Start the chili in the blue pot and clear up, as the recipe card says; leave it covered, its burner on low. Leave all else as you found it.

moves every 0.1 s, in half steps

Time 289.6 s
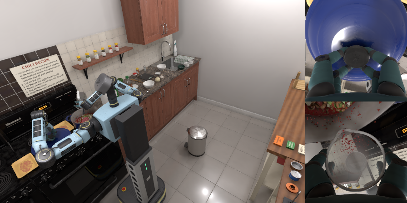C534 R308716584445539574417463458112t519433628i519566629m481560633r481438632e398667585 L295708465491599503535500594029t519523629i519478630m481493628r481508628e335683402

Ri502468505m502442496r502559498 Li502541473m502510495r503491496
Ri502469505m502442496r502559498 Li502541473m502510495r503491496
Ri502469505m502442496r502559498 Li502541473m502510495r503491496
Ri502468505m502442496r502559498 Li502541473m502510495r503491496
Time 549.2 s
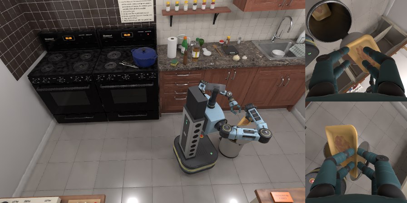C545 R733839522544589507560476424002t519490630i519508630m481508630r481490631e705789440 L724861567536559428578438488030t519523631i519477631m481477631r481523631e632814633

R480560552459442492500 L576396519559530475500
R479560553459442492500 L573396519559530475500
R480560552459442492500 L572394517557528476500
R479562553459442492500i500475486m500474485r500532477 L572396517557528476500
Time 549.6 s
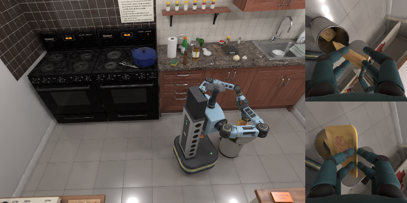C545 R730850531547588500580457457002t519490630i519508630m481508630r481490631e707790453 L737844571534576445563438454030t519523631i519477631m481477631r481523631e645802629

R479560550459444492500 L570398516556528477500
R482550542466452493500 L559414513547524480500
R486536532475462494500 L544434508537518484500
R490520518486478497500 L525462503523510489500
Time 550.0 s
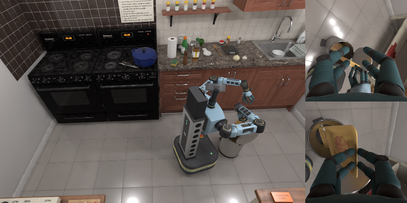C545 R727859538551586496585449490002t519490630i519509630m481509630r481490630e707792466 L747830574537585462549447430030t519523631i519477631m481477631r481523631e654793622

L511482500
R499502501
hold
R499498499500500500500
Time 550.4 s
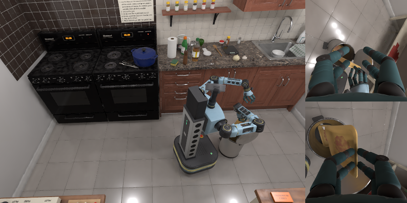C545 R727859539551586496585448492002t519490630i519509630m481509630r481490630e707792467 L748829574538585464547449428030t519523631i519477631m481477631r481523631e656791621

R499498499
hold
hold
L497500497
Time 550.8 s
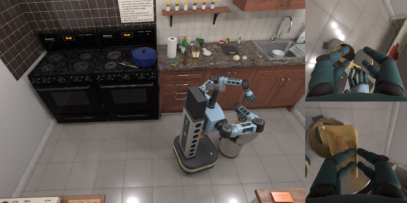C545 R727859538551586496585448493002t519490630i519509630m481509630r481490630e707792467 L748829574538585464547449428030t519523631i519477631m481477631r481523631e656791621

hold
hold
hold
R499518499
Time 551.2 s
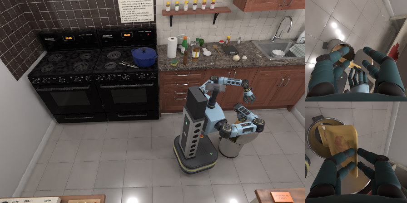C545 R727859538551586496585448493002t519490630i519509630m481509630r481490630e707792467 L748829574538585464547449428030t519523631i519477631m481477631r481523631e655791621

R499540499
R499570499
R499592499 L500498497
R499606499
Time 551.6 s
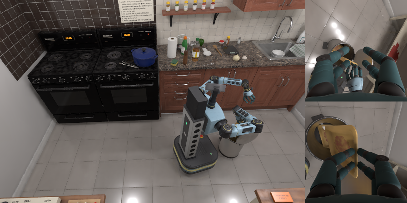C545 R727872539551586495585448492002t519490630i519509630m481509630r481490630e707797469 L748829574538585464547449428030t519523631i519477631m481477631r481523631e656791621

R499610496
R497612497
R497612497
R499612499
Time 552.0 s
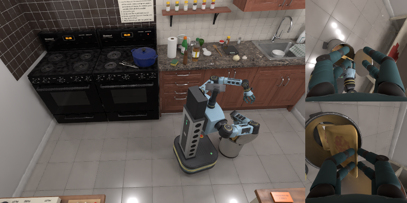C545 R727891538551586495585448492002t519490630i519509630m481509630r481490630e705807473 L748829574538585464547449428030t519523631i519477631m481477631r481523631e656791621

R499608499
R499592499
R497570497t500514493i500481490m500480489r500526484
R499540499t500505498i500493497m500493497r500509496
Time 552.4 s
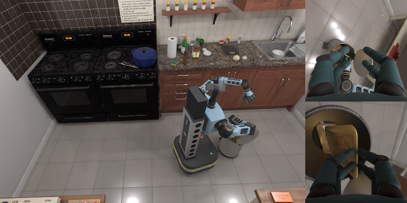C545 R727907538551586495585448492003t519490630i519509630m481509630r481490631e702817477 L748829574538585464547449428030t519523631i519477631m481477631r481523631e656791621

Rt500499500i500501500m500501500r500499500
Rt500497500i500503500m500503500r500497500
Rt500495500i500505500m500505500r500495500
Rt500485500i500516500m500516500r500485500
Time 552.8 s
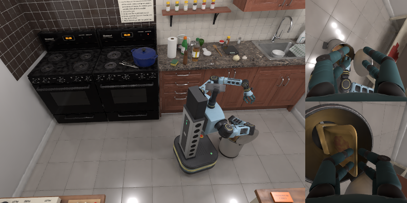C545 R727908538552586496585448493012t519485631i519513630m481513630r481486631e701818477 L748829574538585464547449428030t519523631i519477631m481477631r481523631e656791621

hold
Rt500491500i500510500m500511500r500490500
Ri500504500m500504500
Rr500499500
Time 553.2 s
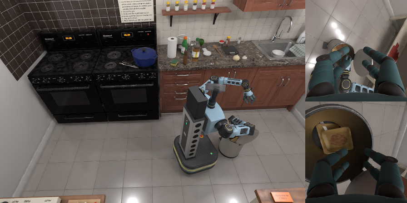C545 R727908538551586496585448493035t519474631i519525631m481526631r481474631e701818477 L748829574538585464547449428030t519523631i519477631m481477631r481523631e656791621

hold
hold
hold
hold
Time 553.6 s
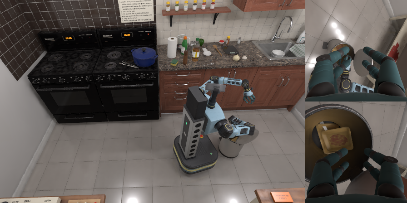C545 R727908538551586496585448492035t519474631i519525631m481526631r481474631e701818477 L748829574538585464547449428030t519523631i519477631m481477631r481523631e656791621

hold
hold
hold
hold
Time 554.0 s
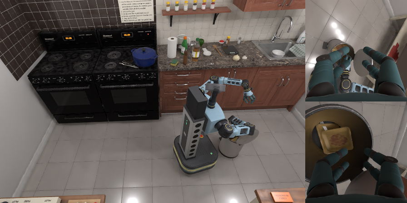C545 R727908538551586496585448492035t519474631i519525631m481526631r481474631e701818477 L748829574538585464547449428030t519523631i519477631m481477631r481523631e656791621

R501498499
hold
hold
hold
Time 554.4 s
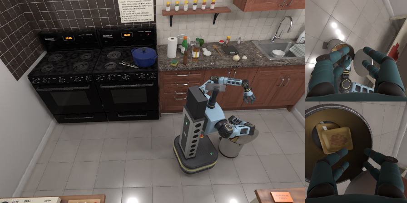C545 R727908538551586496585448493035t519474631i519525631m481526631r481474631e701818477 L748829574538585464547449428030t519523631i519477631m481477631r481523631e656791621

R493474498503502500500t500494500i500507500m500507500r500494500
R484446498506506500500t500488500i500513500m500512500r500488500
R475406499508512500500
R468378498511516500500
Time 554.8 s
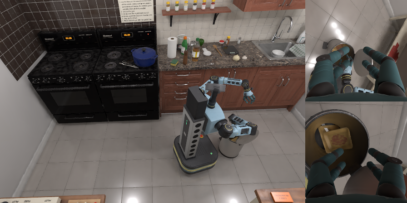C545 R724898538551586497585449487057t519463631i519536631m481536631r481464631e703814474 L748829574538585464547449428030t519523631i519477631m481477631r481523631e656791621

R463358499514518500500
R462352498514518500500
R463352496513520502500
R465354492513520502500t500494500i500506500m500506500r500494500
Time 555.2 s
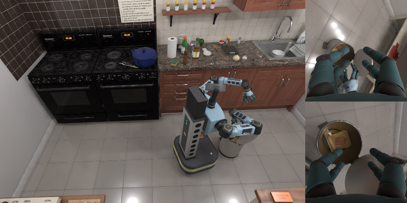C545 R718873538550586499583451474060t519462631i519538631m481537631r481462631e706802469 L748829574538585464547449428030t519523631i519477631m481477631r481523631e656791621

R472362477513520502500t500482500i500517500m500518500r500482500
R481374457513520502500t500475501i500524501m500525501r500475501 L496498496
R496390432513522502500i500522500m500522500r500477499 L493502479500502500500
R508402410514522503500t500488499m500515499r500486499 L488504453500506500500
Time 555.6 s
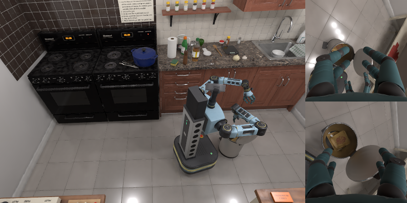C545 R715852531549587501580455461109t519437632i519562632m481562632r481438632e708793459 L747829573538585464547449428030t519523631i519477631m481477631r481523631e656791621

R520414387516522502500i500507499m500507499 L481510416501510501500
R526422373516522502500 L475514389503512500500
R529428365516524502500 L468518370503514500500
R529428365514524503500 L467518363503514500500e536496457
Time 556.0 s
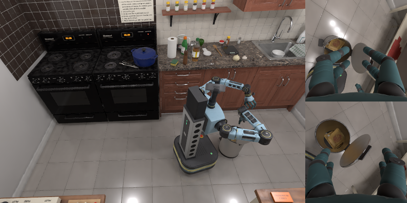C545 R720838510548587503575461446112t519434631i519566631m481566631r481434631e703788435 L743832554535586462542450424030t519523631i519477631m481477631r481523631e659791617

R532428365514524503500 L467518363503516500500e538492450
R530428366513522502500 L467518363503516500500
R530428364514522500500 L465520365501516501500
R529428365514522500500 L467518366500514500500
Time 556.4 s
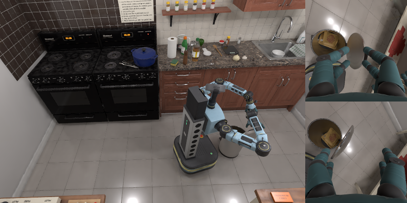C545 R724828490548588505569466436112t519434631i519566631m481566631r481434631e689788412 L738835533531587461535451420030t519523631i519477631m481477631r481523631e666790608

R530428364516524502500 L469522369500512500500
R529430371514522503500 L473524379501510499500
R524440389511520503500 L478524402
R518452414508514500500 L483522430500504500500
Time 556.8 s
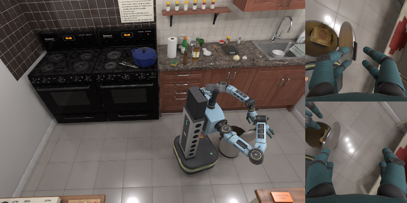C545 R730815466547588507559474424112t519434631i519566631m481566631r481434631e672790398 L733840510529587460530452417030t519523631i519477631m481477631r481523631e672791595

R510470449504510499500 L490514463
R505486476
R500496494500502500500
L499500501
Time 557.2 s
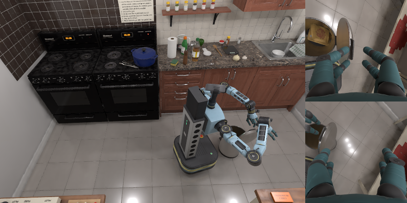C545 R731813461548588507557475422112t519434631i519566631m481566631r481434631e668791396 L733841507528587460530452417030t519523631i519477631m481477631r481523631e673791592

hold
hold
hold
hold
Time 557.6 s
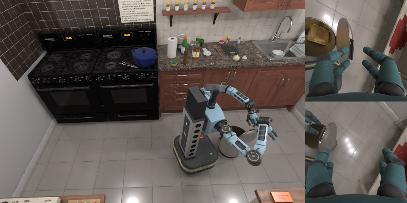C545 R731813461548588507557475422112t519434631i519566631m481566631r481434631e668791396 L733841507528587460530452417030t519523631i519477631m481477631r481523631e673791592

R497498503 L498498504
hold
hold
L499498501
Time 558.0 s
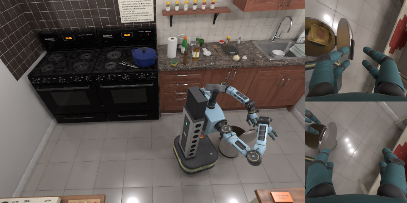C545 R731813461548588507557475422112t519434631i519566631m481566631r481434631e668791396 L733841507528587460530452417030t519523631i519477631m481477631r481523631e673791592

hold
hold
L500508500
L502518496
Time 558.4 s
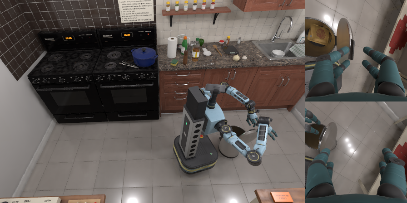C545 R731813461548588507557475422112t519434631i519566631m481566631r481434631e668791396 L733842507528587460530452417030t519523631i519477631m481477631r481523631e673792592

L504532493499500499500
L504542490
L506550489
L503552497
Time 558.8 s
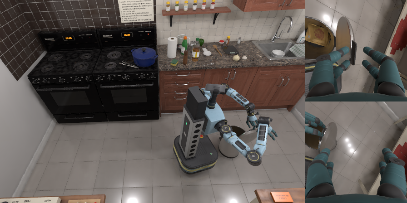C545 R731813461548588507557475422112t519434631i519566631m481566631r481434631e668791396 L734849505529587459530452418030t519523631i519477631m481477631r481523631e674795590

L495544535493498496500
L481536579486498494500
L470530619480500494500
L465532635479500495500
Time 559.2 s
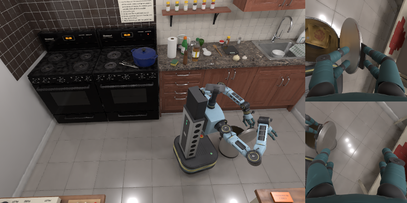C545 R730813461548587508557475422112t519434631i519566631m481566631r481434631e668791396 L731855518532582452528444422030t519523631i519477631m481477631r481527631e669800602

L464546636477500497500r500496500e413538621
L465562632477500497500
L467576628477500497500r500493499
L467590622479500495500r500491499
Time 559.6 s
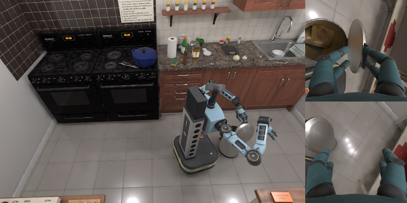C545 R730812461548587508557475422112t519434631i519566631m481566631r481434631e668791395 L726863541534573441527432432030t519523631i519477631m481477631r481529631e653807622

L470604611479500495500r500489499
L473616600482500495500r500489500
L478626587482500495500
L480628580482500495500
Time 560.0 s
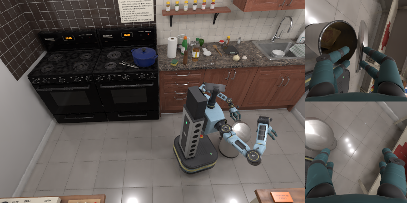C545 R730813462548588507557475422112t519434631i519566631m481566631r481434631e668791396 L721881559536563431524422442030t519523631i519477631m481477631r481514628e638819629

L481626565480500494500r500501503
L485620551483498494500r500507504
L489608538483498494500r500508502
L494598531485498495500r500506501
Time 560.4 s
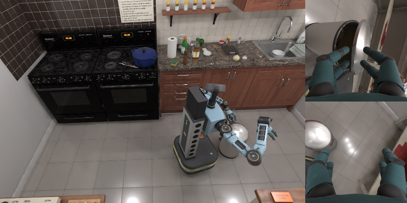C545 R731813461548588507557475422112t519434631i519566631m481566631r481434631e668791395 L719901567537554424522416451030t519523631i519477631m481476631r481519631e633833623

L494596525485498495500r500505500
L494592522487498495500
L489576527489498497500m500501500
L486554535492500497500
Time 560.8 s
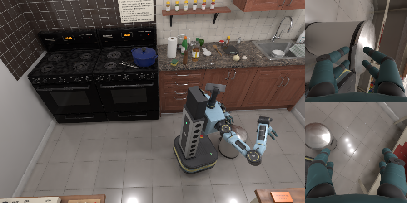C545 R731813461548588507557475422112t519434631i519566631m481566631r481434631e668791395 L718916572539546420520411458030t519523631i519477631m481476631r481523631e635843613

L482524548
L479502556499500499500
L482490553
L485488542
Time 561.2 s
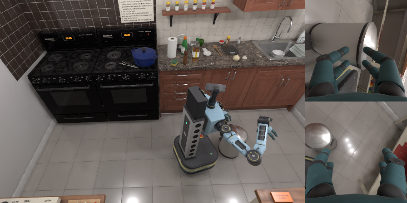C545 R730813461548588507557475422112t519434631i519566631m481566631r481434631e668791395 L715917581539545420519411459030t519523631i519477631m481477631r481523631e636844612

L491492525
hold
hold
hold
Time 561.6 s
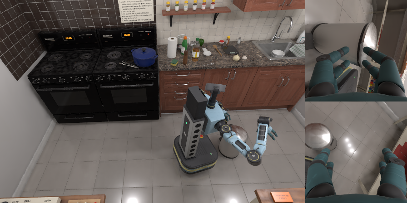C545 R731813461548588507557475422112t519434631i519566631m481566631r481434631e668791395 L714916583539545420520411459030t519523631i519477631m481477631r481523631e635843613

hold
hold
hold
L500498497
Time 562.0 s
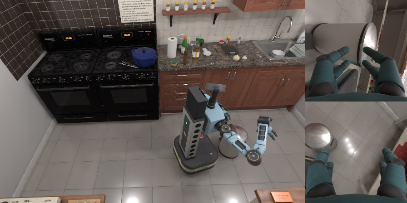C545 R731813461548588507557475422112t519434631i519566631m481566631r481434631e668791395 L714916583539545420520411459030t519523631i519477631m481477631r481523631e635843613

hold
hold
hold
L506476503504500502500t500506500i500494500m500494500r500506500
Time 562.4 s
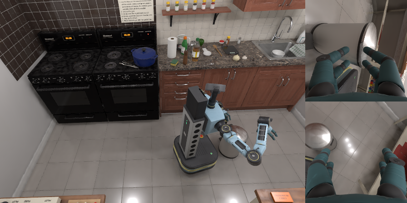C545 R731813461548588507557475422112t519434631i519566631m481566631r481434631e668791395 L714916583539545420520411459030t519523631i519477631m481477631r481523631e635843613

L511448506508500503500t500518500i500482500m500482500r500518500
L522406509514500503500t500528500i500471500m500471500r500529500
L528376512520500503500t500535500i500464500m500464500r500536500
L534356512523500503500t500523500e488408572
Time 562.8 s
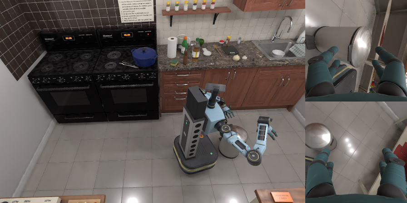C545 R731813461548588507557475422112t519434631i519566631m481566631r481434631e668791395 L718901584538554425522416451095t519557632i519446632m481446632r481554633e631835622

L534352512524500505500t500515499i500482499m500482499r500517499
L534350512522500506500i500492499m500492499
L534356512522500506500r500503499
L529376511520500506500
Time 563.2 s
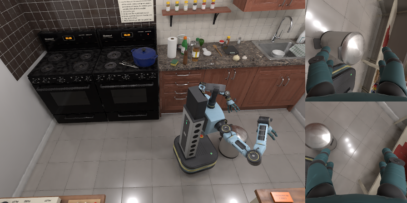C545 R731813461548588507557475422112t519434631i519566631m481566631r481434631e668791395 L724876587536565433524424439111t519566631i519434631m481434631r481566631e631820632

L522404509515500505500
L513444505
hold
L500492500
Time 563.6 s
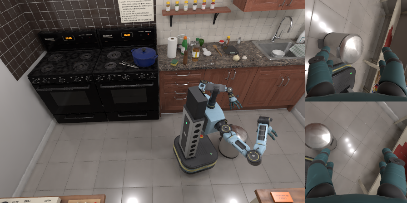C545 R731813461548588507557475422112t519434631i519566631m481566631r481434631e668791395 L727866588535569437526428436111t519566631i519434631m481434631r481566631e633814633

hold
hold
hold
L499500499
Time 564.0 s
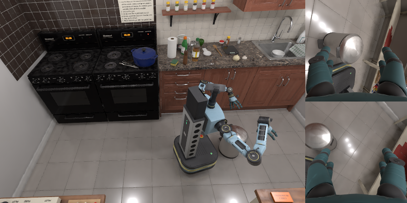C545 R731813461548588507557475422112t519434631i519566631m481566631r481434631e668791395 L727866588535569437526428436111t519566631i519434631m481434631r481566631e633813633

hold
hold
hold
hold
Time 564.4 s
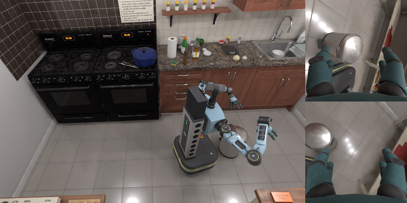C545 R731813461548588507557475422112t519434631i519566631m481566631r481434631e668791395 L727866588535569437526428436111t519566631i519434631m481434631r481566631e633814633

hold
hold
hold
hold
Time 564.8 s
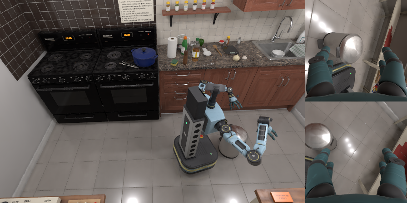C545 R731813461548588507557475422112t519434631i519566631m481566631r481434631e668791395 L727866588535569437526428436111t519566631i519434631m481434631r481566631e633814633

hold
hold
hold
hold
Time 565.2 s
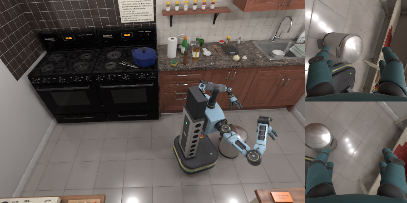C545 R731813461548588507557475422112t519434631i519566631m481566631r481434631e668791395 L727866588535569437526428436111t519566631i519434631m481434631r481566631e633814633

done
